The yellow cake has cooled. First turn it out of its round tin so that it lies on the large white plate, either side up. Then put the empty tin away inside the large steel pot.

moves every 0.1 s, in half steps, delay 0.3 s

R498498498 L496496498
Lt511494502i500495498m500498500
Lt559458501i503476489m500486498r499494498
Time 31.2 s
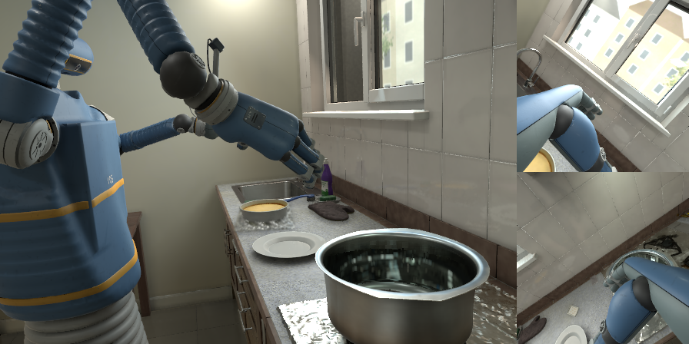C509 R506527470511555583590530468153t526483696i537667699m507668700r478668694e411406466 L491524649575534444438509422154t526517696i537333699m507332700r478331694e321531702

Lt592411479i506455473m500464493r498481493
Lt579372447i509447461m501446481r494454477
Lt516365426i507464471m501443468r494454474
Lt471404443m501470479r494464473
Li501492491m500484485r497482482
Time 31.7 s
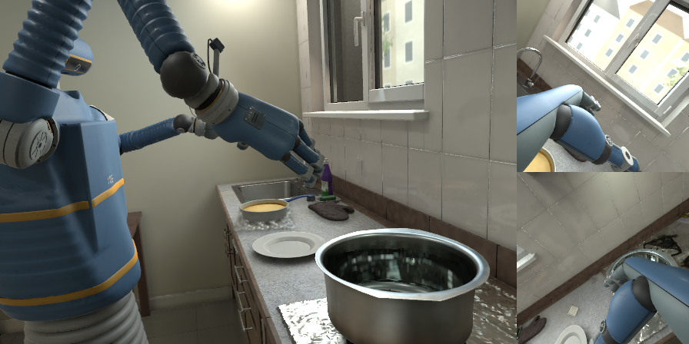C509 R506527470511555583590530468153t526483696i537667699m507668700r478668694e411406467 L491525649575534444438509422138t588477697i540311689m507315698r477324691e321532702

L498496496i500495494m500492492r498491490
Rt500501500i500499500m500499500r500499500 Lt493496498i500495494m500493493
R496498506500498498500t500509502i500491501m500491500r500491500 Lt497498499
R493500522498496494500t500511502i500488501m500488500r500488500 L496496500i501495494
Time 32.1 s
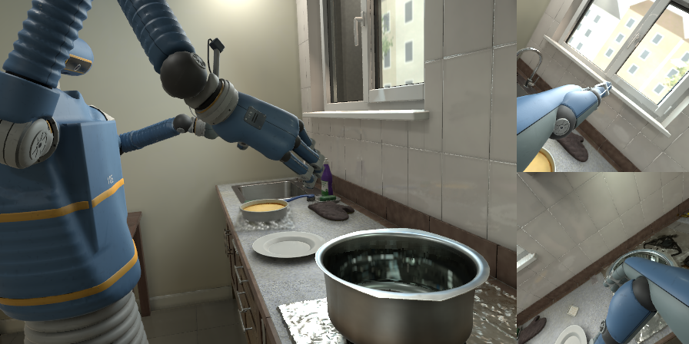C509 R506527470511555583590530468153t526483696i537667699m507668700r478668694e411406467 L491525649575534444438509422044t599339621i546276661m508262669r470273659e321532702

R490504556496490490500t500516501i500486501m500488500r500488500 L496496502i501495494
R486510592493484484500i500488500m500488500r500488500 L494496506i501494492
R483518623491480478500t500509499i500489500m500488500r500488500 L494494508i501496494
R480524643489478476500t500511500i500489500m500488500r500488500e498510558 L494494510i500496495
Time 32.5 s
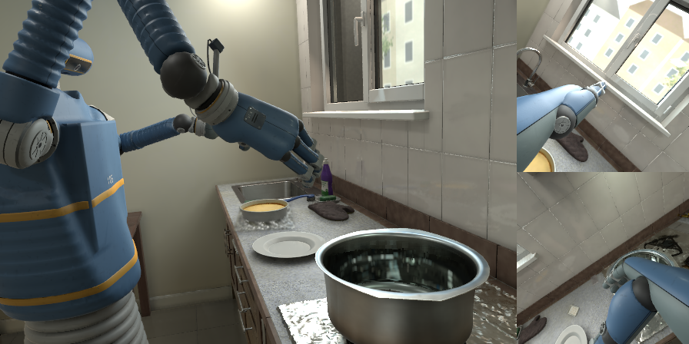C509 R506527471511555583590530469142t527490698i537658700m507660700r478660694e411406467 L491524649575534444438509422044t593335619i546274658m508255663r469269655e321531702

R480528649489478476500t500512500i500488500m500488500r500488500e497504528 L494492510i500497496
R478530651489476476500t500512500i500489500m500488500r500488500e500500502 L494492510i500496495
R478532649491476476500t500510500i500489500m500488500r500488500e508504494 L494494508i500500499
R476534649491478476500t500510500i500488500m500488500r500488500e518510499 L494494508i500502502
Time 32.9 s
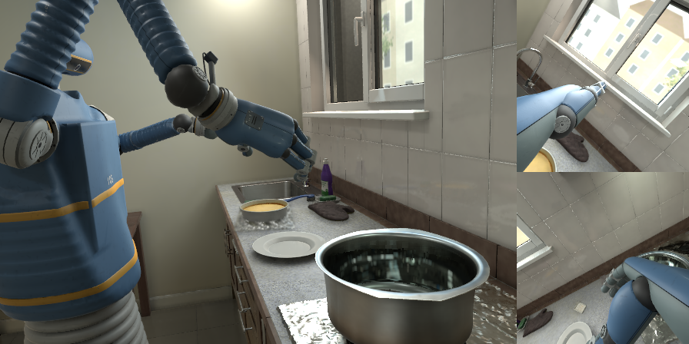C509 R504530488509558581595518476113t527505698i537643700m507645700r478645694e410407476 L490524651575534444438509422046t593335619i547271655m508255663r469269655e320532702

R478536651491478476500t500510500i500488500m500488500r500488500e530514495 L494494510
R478538651491478478500t500509500i500488500m500488500r500488500e538520499 L494494512i500502502
R478540651491478478500t500509500i500487500m500488500r500488500e546528508 L494494512
R478540651491478478500t500509500i500488500m500488500r500488500e554534510 L494494510i500501501
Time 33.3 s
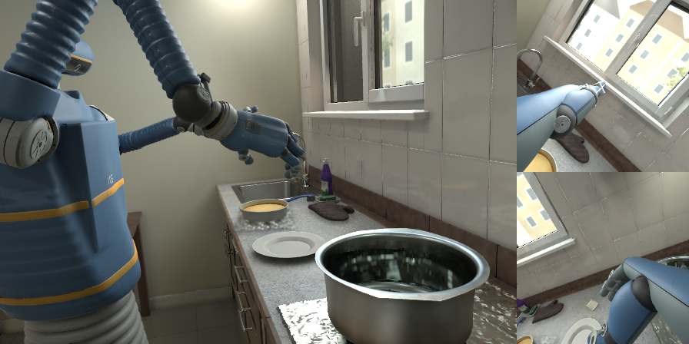C509 R501536512507562578599504488083t527519698i537628700m507629700r478629694e409407477 L490524652575534443437509422047t593335619i547269652m508255663r469269655e319532702

R478542651491478478500t500510500i500494500m500495500r500495500e561542516 L494494508
R478542649491478476500t500510500i500496500m500495500r500495500e570548513 L494494508
R478546647493478476500t500502499i500497499m500498499e573556519 L494494508
R478546647493478476500t501511498i500491498m500493499e575562525 L494494508
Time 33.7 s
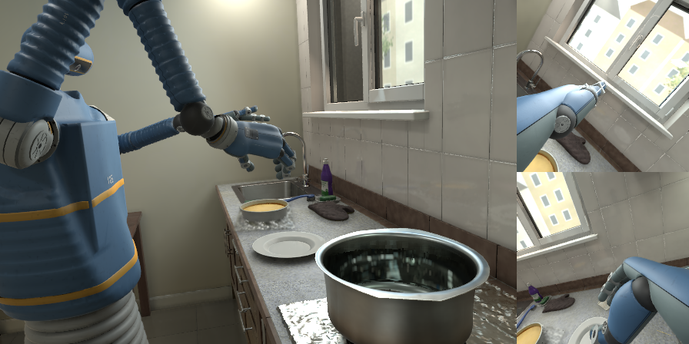C509 R498542536506566575600491500056t527531698i537611700m507614700r478614694e414410478 L489524655575534444438509422046t593335619i547271654m508255663r469269655e317533701

R478548647493478478500t500501500i500499500m500499500e577570529 L494494508
R478550649493478478500t501511498i500495499m500498499e581576527 L494494508
R480552647491478478500t499499501i500505501m500502501e585584525 L494494508
R480554647491478476500e587594525 L494494508
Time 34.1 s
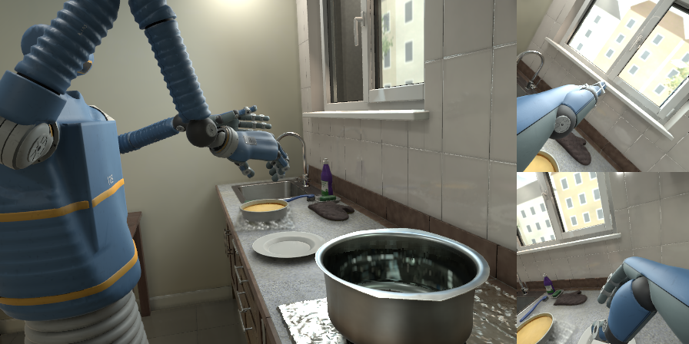C509 R495550559506570571597479512041t527539697i537605699m507608699r478609694e424417481 L489523657575534444438509422046t593335619i547271654m508255663r469269655e316533701

R480554645491478476500m500501501e585602525 L494494506
R478556643493478474500e585612527
R478558643493476474500e583622529 L496496502
R479560641493476474500e585634525
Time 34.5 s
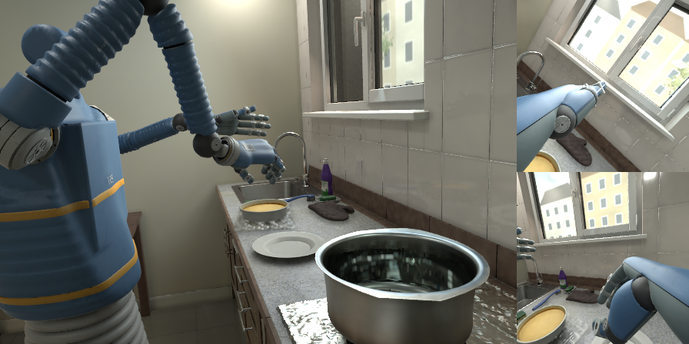C509 R493559583506573568591469526038t527543698i537606699m507608700r478609694e435428486 L488523658575534444438509422046t593335619i547271654m508255663r469269655e315533700

R481562641491476472500e579642527
R483566639491476472500e573652529
R483568637491474470500e567664529
R481574633489472468500e561678528
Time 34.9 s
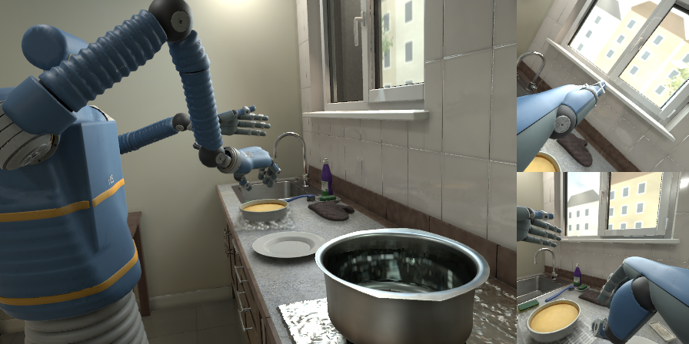C509 R489569606508576564582459539040t526542698i537608700m507608700r478609694e447444490 L488523659575534444438509422046t593335619i547271654m508255663r469269655e315534700

R481578629489470466500e553688524
R483582621489468464500e539690530
R486578604489470464500e521668535
R489570582491472466500e511650530
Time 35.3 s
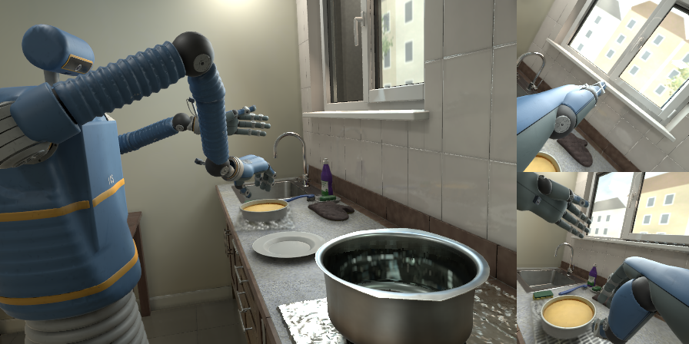C509 R487581628510580559568451554040t526542698i537608700m507608700r478609694e457466494 L488523659575534444438509422046t593335619i547271654m508255663r469269655e315534700

R492554556493478472500e505620520
R497538532497484480500e501586514
R499522514
R500510504502496494500
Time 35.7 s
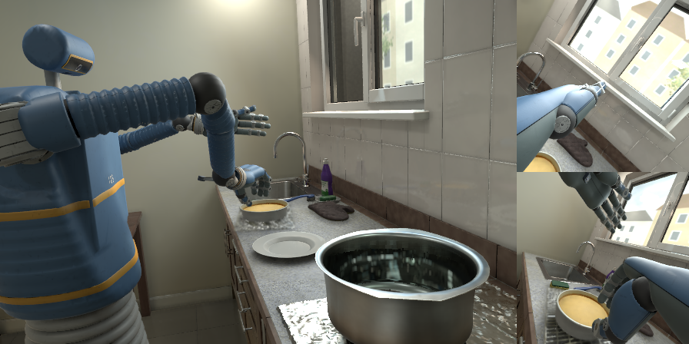C509 R484594646515582555548446569040t526542698i537608700m507608700r478609694e461490500 L488523659575534444438509422046t593335619i547271654m508255663r469269655e315533700

hold
hold
hold
hold
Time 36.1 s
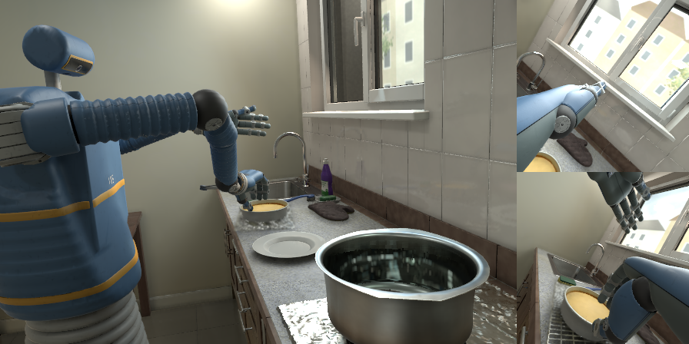C509 R484599651518582554538444573040t526542698i537608700m507608700r478609694e461499501 L488523659575534444438509422046t593335619i547271654m508255663r469269655e315534700

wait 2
R498494496 L496494494
R496492494 L496492494
hold
L496492494
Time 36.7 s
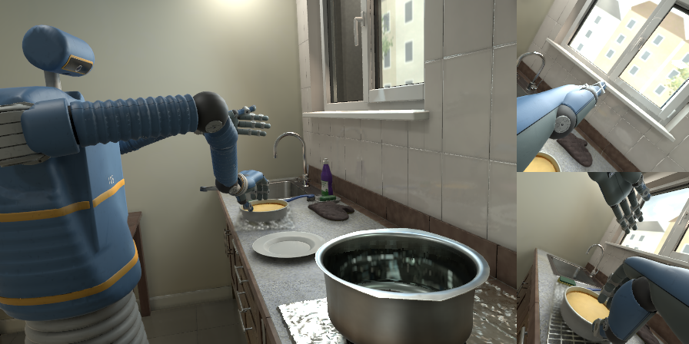C509 R484599651519582555538443573040t526542698i537608700m507608700r478609694e461500501 L488523659575534444438509422046t593335619i547271654m508255663r469269655e315534700

hold
hold
hold
R498508502t500505500i500495500m500495500r500495500
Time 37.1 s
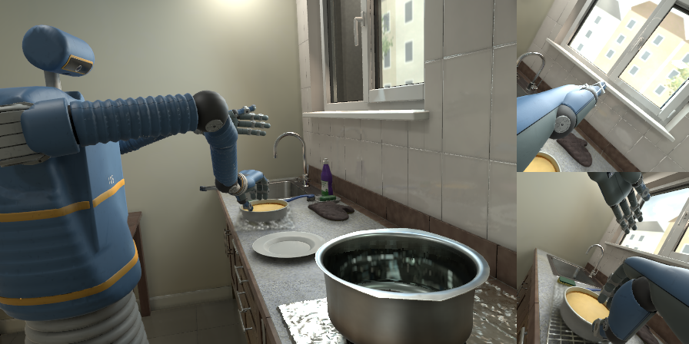C509 R484599651519582555538443573040t526542698i537608700m507608700r478609694e461499500 L487523659575534444438509422046t593335619i547271654m508255663r469269655e315534700

R498520508
R497540514t500505500i500495500m500495500r500495500e493568516
R497554520t500504500i500495500m500495500r500495500e494594510
R497564518t500504500i500495500m500495500r500495500
R499564514t500504500i500495500m500495500r500495500
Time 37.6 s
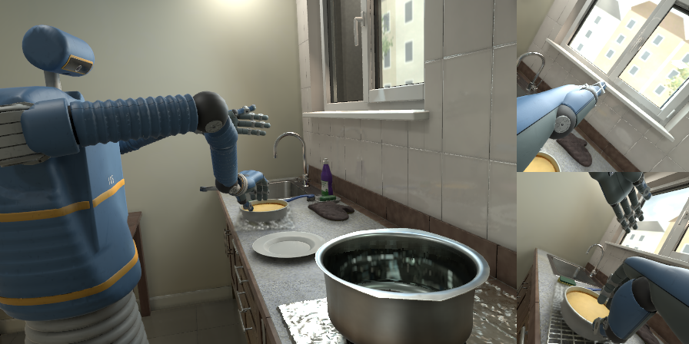C509 R484600651519582554538443573032t527546698i537604700m507604700r478605694e461500501 L487522659575534444438509422046t593335619i547271654m508255663r469269655e315534700

R500554508t500504500i500495500m500494500r500495500
R500538504502500498500t500504500i500495500m500495500r500495500
R500524500t500504500i500495500m500494500r500499500
Rt500504500i500495500m500494500
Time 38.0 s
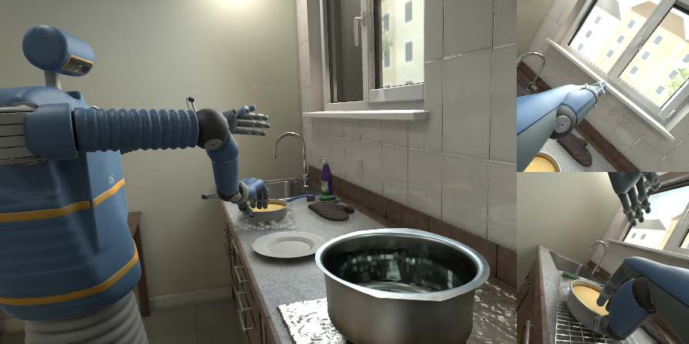C509 R484610654518582554538443573022t527551698i537598700m507598700r478599694e460512502 L487523659575534444438509422046t593335619i547271654m508255663r469269655e315534700

Rt499504500i500494500m500494500
Rt499504500i500494500m500494500r500501501
Rt500504500i500494500m500495500
Rt501506499i500496499m500497499r500497499
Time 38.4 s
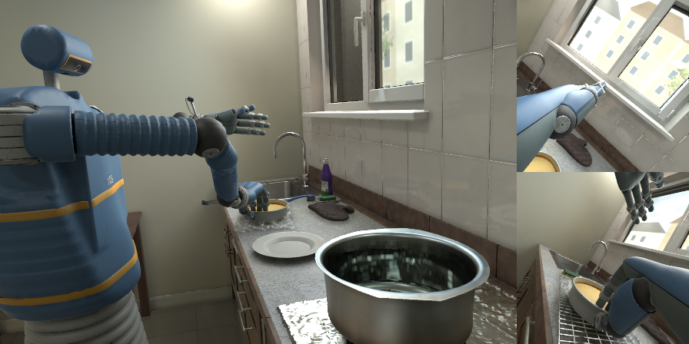C509 R485613655521581555536441573010t527556698i537592700m507591700r478599693e459517503 L487522658575534444438509422046t593335619i547271654m508255663r469269655e315533700

R498498494t502518494i500489496m500493497r500496498
Rt503531489i499482493m501489495r500494498
R500488498t504533487i499481492m501488494
R502476502r500495499
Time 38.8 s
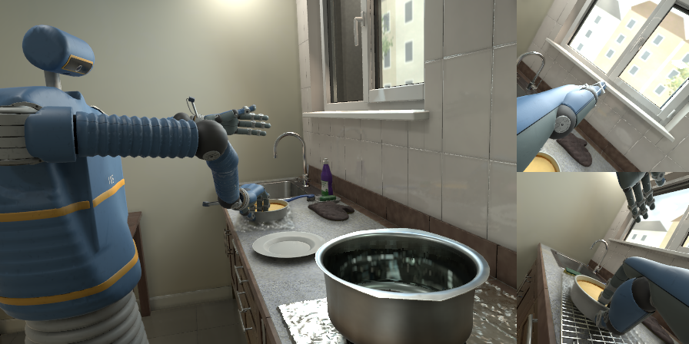C509 R485615656519582555536442573002t526559698i537587700m507587701r478601694e459518503 L488523659575534444438509422046t593335619i547271654m508255663r469269655e315533700

R506454508i499481492
R507430514
R507412516r501496499
R505404514
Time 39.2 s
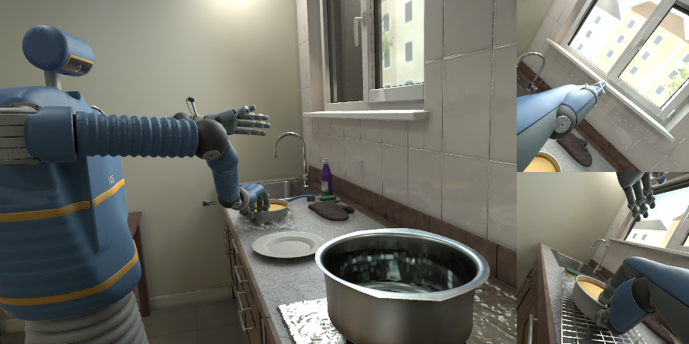C509 R485615656519582554537443574000t527561698i537586700m507586700r478599694e459517503 L487523659575534444438509422046t593335619i547271654m508255663r469269655e315534700

R502408510e498448508
R500424504
R500448500
hold
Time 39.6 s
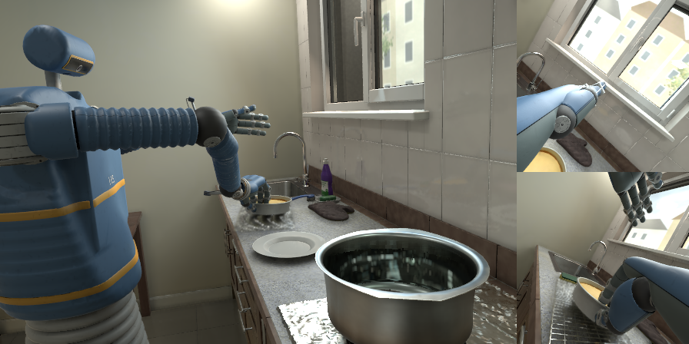C509 R486604658518582554538444574000t527561698i536587700m507585700r478597693e459508505 L488522659575534444438509422046t593335619i547271654m508255663r469269655e315534700

hold
hold
hold
R496492498506500496500
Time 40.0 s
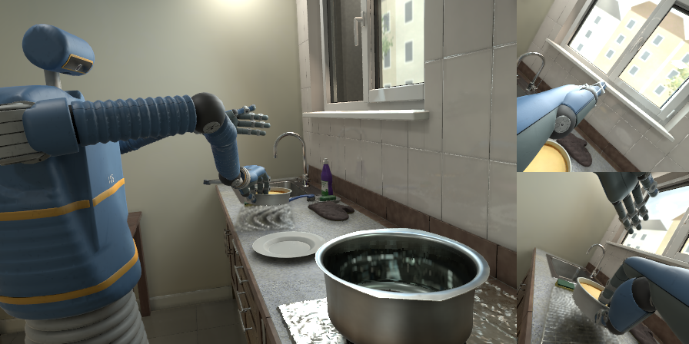C509 R487596659518583553538444574000t527561698i536587700m507585700r479597693e459500505 L487522659575534444438509422046t593335619i547271654m508255663r469269655e315533700

R496488498
R494474498506498496500
R492452500506496498500
R484410499504490498500
R472376499500484500500
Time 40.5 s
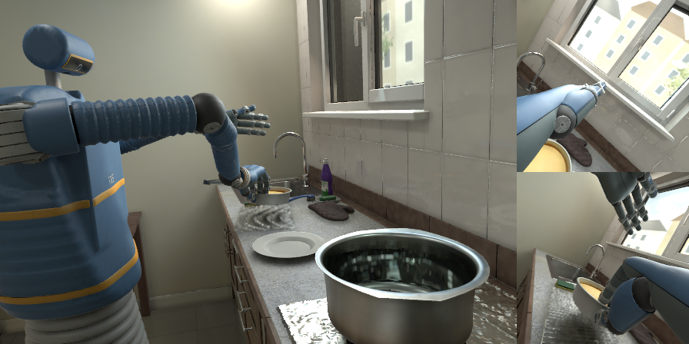C509 R487595659518582554538444574000t527561698i536587700m507585700r479597693e459500505 L487522659575534444438509422046t593335619i547271654m508255663r469269655e315533700

R454348492492472502500
R439342486484462505500
R427360467474450507500
R424388449468442507500
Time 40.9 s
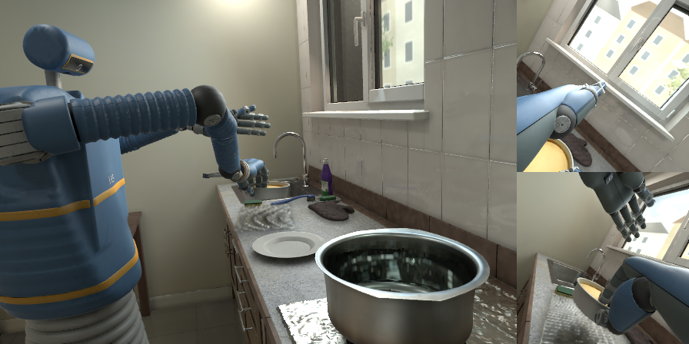C509 R485586660516582555535443575000t527561698i536587700m507585700r479597693e459493503 L488523659575534444438509422046t593335619i547271654m508255663r469269655e315533700

R429422425462438507500e497454478
R442450406460436504500e501480486 L498500496502500500500
R456470386458436500500e502494496 L496514494506504498500
R469486373458438496500e502506504 L494536492512510494500
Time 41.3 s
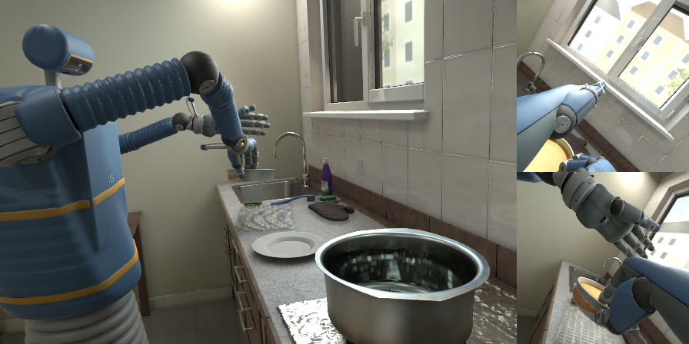C509 R474565656501589545518456588000t527561697i536587700m507585700r479597693e457472499 L487522659575534444438509422046t593335619i547271654m508255663r469269655e314533700

R491498360456438492500e502510512 L489576484522520489500
R510506352456440488500e497512524 L483614473535528485500
R532510349455442484500e495514534 L473644463543534482500
R550514348455444480500e490516542 L466662453547538480500
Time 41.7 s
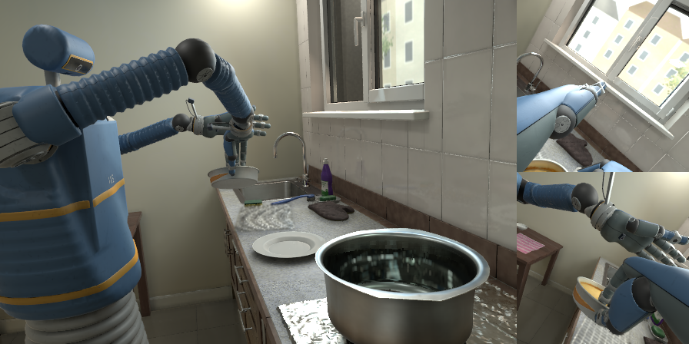C509 R465561639490597520485479597000t527561697i536587700m507585700r479597693e456466496 L487525658574535443436512424046t593335619i547271654m508255663r469269655e314534700

R568514352457446476500e488520548 L458668444549538480500
R583512359459446474500e486520554 L456668434549540482500
R599508368461448470500e486522557 L453664426551540482500
R611506378463450467500e486524561 L453660420551540482500
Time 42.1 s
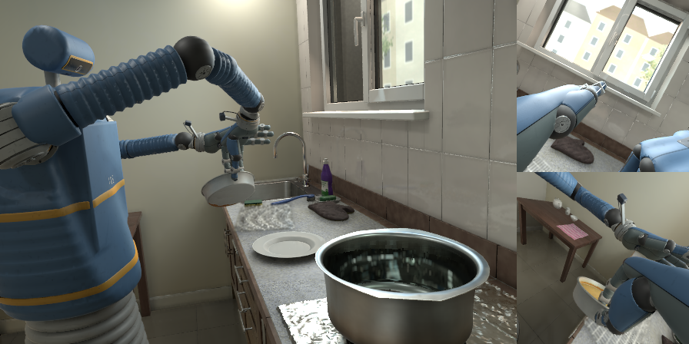C509 R469563616496600493455504589000t527562697i536587700m507585700r479597693e455465496 L484545654568540439427533441046t593335619i547271654m508255663r469269655e308536697

R622504391463452463500e484528563 L453656416551540482500
R632500401465454461500e484530563 L455652412551540482500
R639494415468456457500e481528565 L457644408553542484500
R643490427470458453500e482526561 L460636406553542484500
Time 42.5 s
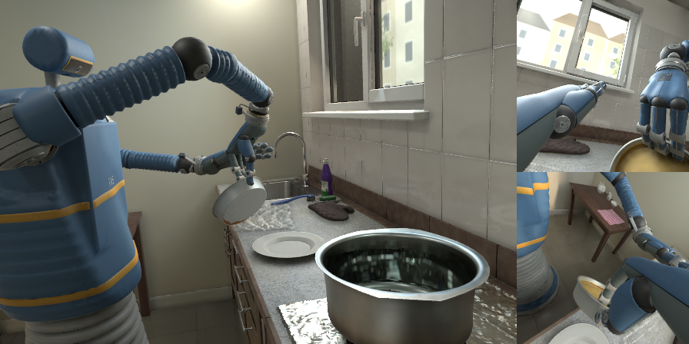C509 R485566594516595475434530569000t527562697i536587700m507585700r479597693e453465500 L478571643560550437422555470046t593335619i547271654m508255663r469269655e308541696

R634484443472462451500e486526553 L466626405553542484500
R622480459476468451500e490526544 L472618405553542482500
R589478473482476459500e497524534 L478604403553542482500e580520503
R561480482489484470500e499522528 L486596405551540482500e576534493
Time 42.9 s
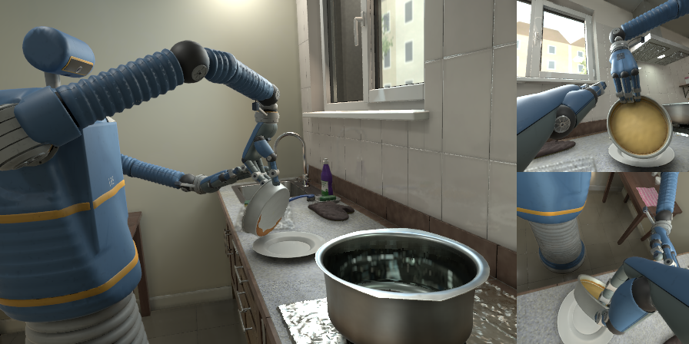C509 R508566580543584466429555545000t527562697i536587700m507585700r479597693e450466506 L471596629553561440427568504046t593335619i547271654m508255663r469269655e314546696

R530484489495490480500e501520522 L498582406543532486500e571550483
Re499524520 L510572408530524489500e561568474
L517552421516514493500e542582462
L518534439e522586453
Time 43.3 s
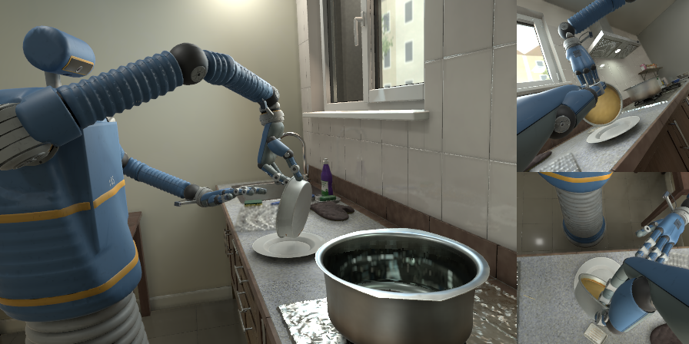C509 R526563575565567465438574527000t527562697i536587700m507585700r479596693e449467508 L468615615547571448439569539046t593335619i547271654m508255663r469269655e324550697

R498494496500500500500 L513516462502502498500e508568458
hold
hold
R496494498
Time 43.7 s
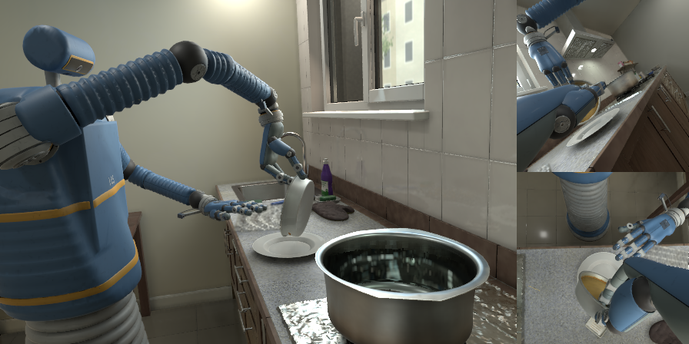C509 R528562575569564466441577525000t527562697i536586700m507585700r479596693e449465508 L469625603545576453447565555046t593335619i547271654m508255663r469269655e332560693

R494494496500500500500
hold
hold
hold
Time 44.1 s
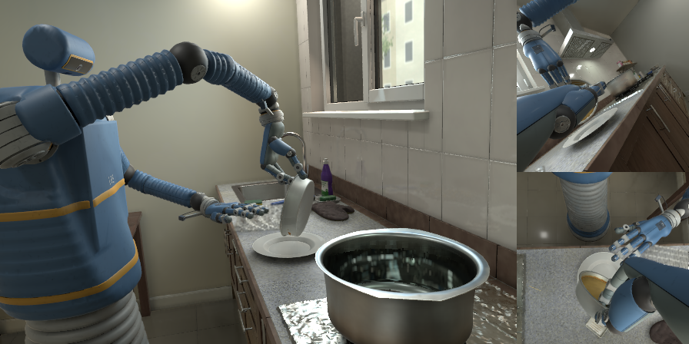C509 R529562575569564465441577525000t527562697i536586700m507585700r479595693e449466509 L471627601545576453447565555046t592335619i547271654m508255663r469269655e331564690

R498494496500500500500
hold
hold
hold
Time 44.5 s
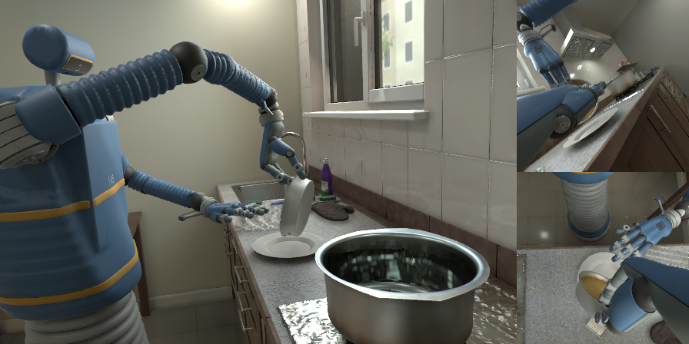C509 R528562575569564465441577525000t527562697i536586700m507585699r479595693e449466509 L471627601545576453447565555046t592335619i547271654m508255663r469269655e331565690

R494494498500500500500
hold
hold
R496494496 L498498502
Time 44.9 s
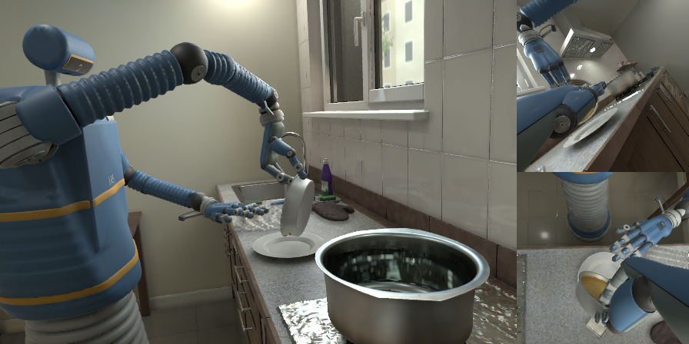C509 R529562575568564465441577524000t527562697i536586700m507585699r479595693e449466509 L471627601545576453447565554046t592335619i547271654m508255663r469269655e331565690

L496498508502498500500
L495498514502496502500
L491500522504494502500
L489500528504494504500
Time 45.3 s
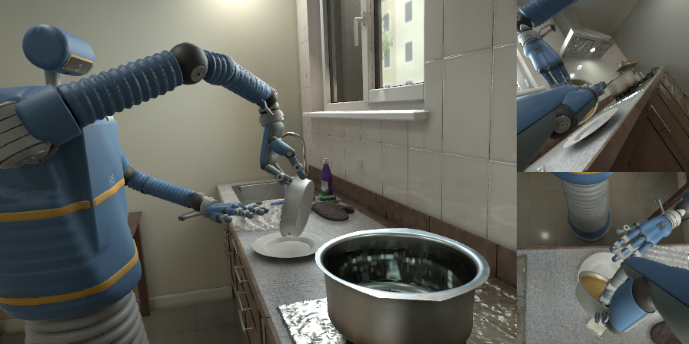C509 R528562575568564465441577524000t527562697i536586700m507585699r479595693e449467509 L471627601545576453447565555046t593335619i547271654m508255663r469269655e331565690

L487502534504494504500
L488500540504492504500
L486502544506492506500e488476512
L486500548508490506500e485470513
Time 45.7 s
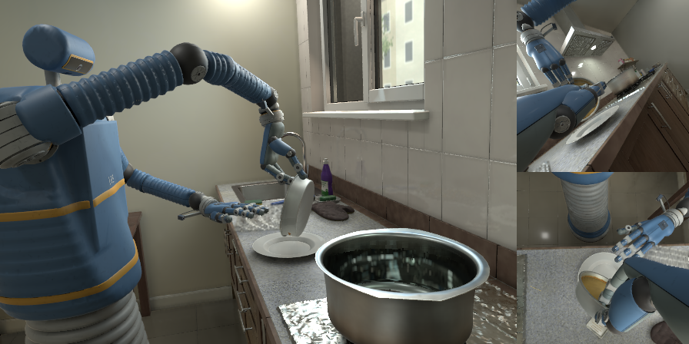C509 R528562575568564465441577524000t527562697i536586700m507585699r479595693e449467509 L470627604546577455445564554046t593335619i547271654m508255663r469269655e329563691

L482500551510490508500
L482498553510488508500
L480498557510488506500
L480496555510490506500
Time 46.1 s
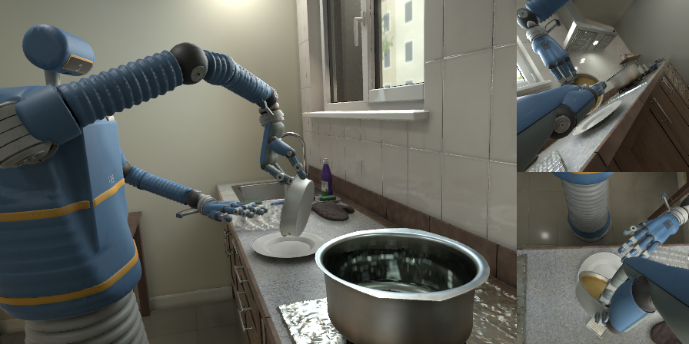C509 R528562575568564465441577524000t527562697i536586700m507585699r479595693e449466509 L468628611545579459441561553046t593335619i547271654m508255663r469269655e326558693

L480494557510490506500
L482492555512490508500
L482490555512490508500
L484486551512490508500e503438524
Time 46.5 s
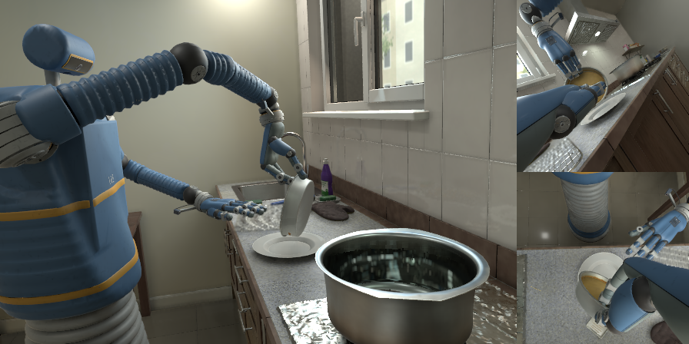C509 R528562575568564465441577524000t527562697i536586700m507585699r479595693e449466509 L465628620545583466435556552046t593335619i547271654m508255663r469269655e323551696

L484484547512490506500
L486482542512492506500
L489480534512492506500
L491480530512494506500
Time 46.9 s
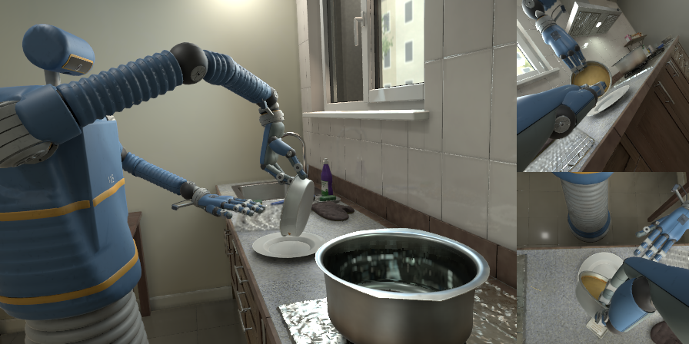C509 R528562575568564465441577524000t527562697i536586700m507585699r479595693e449466509 L463628630543586473430551551046t592335619i547271654m508255663r469269655e321541699

L493480522512494506500
L495478514510496506500
L498476506508498504500
L500476498508498504500
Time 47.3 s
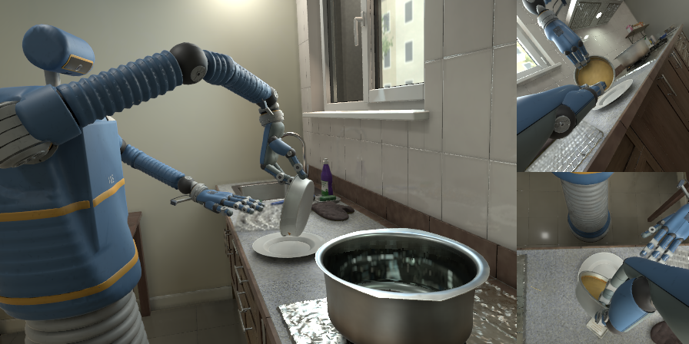C509 R528562575568564465441577524000t527562697i536586700m507585699r479595693e449467509 L461625637541589480426546550046t592335619i547271654m508255663r469269655e321531703

L500476488
L503478480506500502500
L503478474504502502500
L503478466504502502500
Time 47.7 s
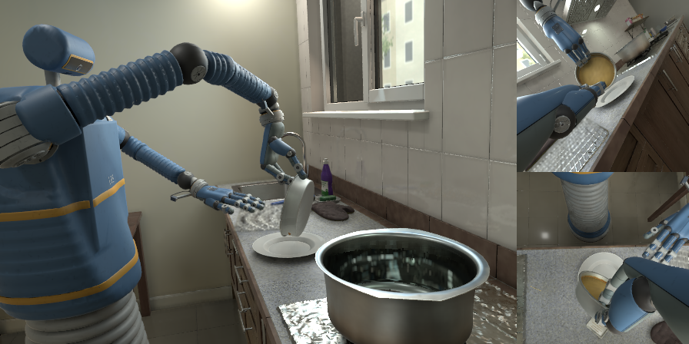C509 R529562575568564465441577524000t527562697i536586700m507585699r479595693e449467509 L461623639539591485424541550046t593335619i547271654m508255663r469269655e326521705

L503478462502502502500
L502480456500502502500
L502480450500504502500e558470502
Re501524516 L502480446498504502500e558476504
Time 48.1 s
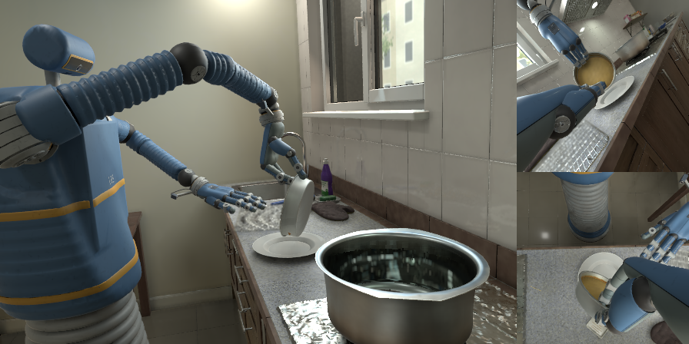C509 R528562575568564465441577524000t527562697i536586700m507585699r479595693e449466509 L462621636538591487424539551046t592335619i547271654m508255663r469269655e333514707

L502484446498504502500
L500484442496504502500
L499486434494504502500
L498486436494504500500e552496496
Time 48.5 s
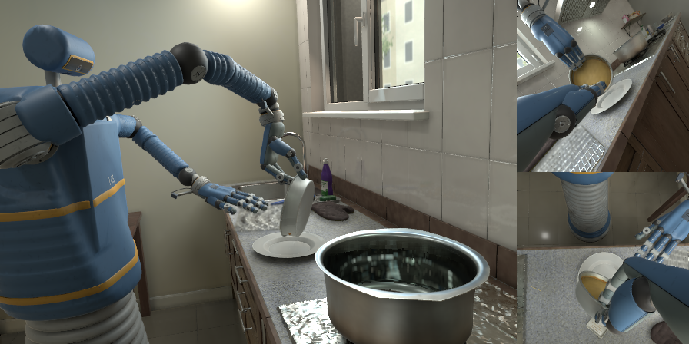C509 R528562575568564465441577524000t527562697i536586700m507585699r479595693e449467509 L464620629537592487423538552046t592335619i547271654m508255663r469269655e342509708

L498488440494504500500e546502496
L498488444494504500500e538508495
L498490446494504500500e536508497
L498490450494504500500e534508497
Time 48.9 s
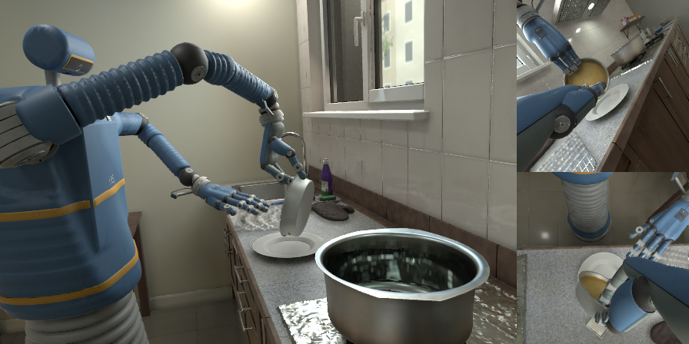C509 R528562575568564465441577524000t527562697i536586700m507585699r479595693e449466509 L464619620535592484424538552046t593335619i547271654m508255663r469269655e350507708

L496490456e532508495
L496492460496502500500e526508497
L497490466496502500500
L495494472
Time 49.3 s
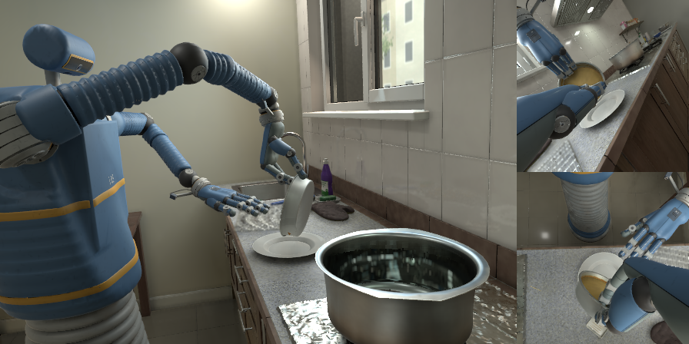C509 R528562575568564465441577524000t527562697i536586700m507585699r479595693e449466509 L464619612534592481425539553046t592335619i547271654m508255663r469269655e356507708

L497492478496502500500
hold
hold
L498494494
